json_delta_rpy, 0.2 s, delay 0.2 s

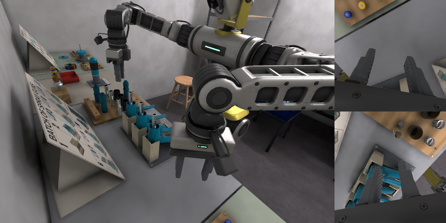R 417 -201 216, 0 0 -100, -70 -71 0, 26. L 468 290 184, 0 0 -100, 76 -65 0, 48. Base. Camera 672 426 497, -54 -63 -56, -80 60 8

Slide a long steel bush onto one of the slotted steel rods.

{"right": {"position": {"x": 0.1, "y": -13.9, "z": -33.7}, "rotation": {"roll": 0.0, "pitch": 0.1, "yaw": 0.3}, "grip": 0.30}}
